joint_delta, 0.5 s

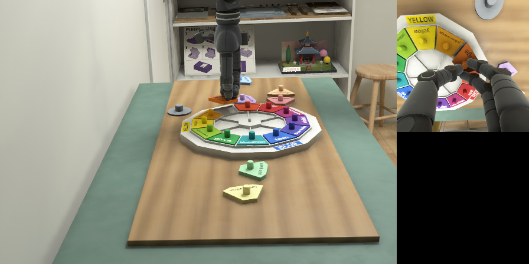R joints 127 29 -126 108 -64 24 -120, 746 -150 92, 1 0 -100, 25 -97 0, 0, tips 0 -10 175, 15 17 178, -15 3 175. Torso joints 523. Base. Camera 265 1133 510, 38 -85 -36, -92 -39 -4

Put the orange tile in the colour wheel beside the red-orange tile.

R486500501502504487523500t500510495i500487495m500498498 B500500500
